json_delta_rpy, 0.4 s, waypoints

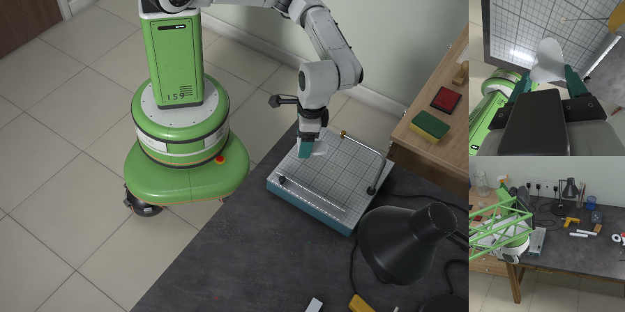R 526 305 111, 0 0 -100, 98 -20 0, 68. Camera 1238 -2 1029, -60 10 -79, 16 99 1

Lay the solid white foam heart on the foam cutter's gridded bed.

{"arm": {"position": {"x": -15.6, "y": 24.1, "z": -37.4}, "rotation": {"roll": 0.0, "pitch": 0.0, "yaw": -2.9}}}
